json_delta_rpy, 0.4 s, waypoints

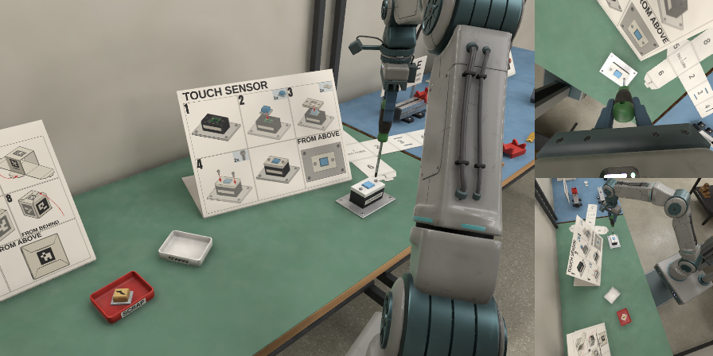R 355 -515 236, -3 0 -100, 47 -88 -2, 31. Base. Camera 29 373 636, 50 -67 -54, -79 -61 2

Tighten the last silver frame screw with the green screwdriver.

{"arm": {"position": {"x": -2.7, "y": -1.1, "z": -9.9}, "rotation": {"roll": 0.0, "pitch": 0.0, "yaw": -3.5}, "grip": 0.23}, "base": {"forward": 0.1, "left": -0.1, "turn_left": 0.0}}
